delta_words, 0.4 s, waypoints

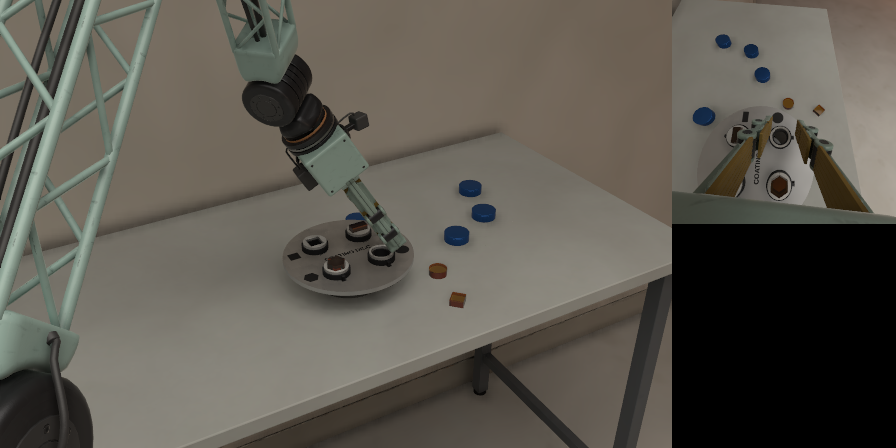R 58 667 1097, 48 86 19, 34 1 -94, 47. Base. Camera 787, -2 51 86, 100 4 0

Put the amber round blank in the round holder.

R right 89 down 37 away 26 cw 6 B500500500
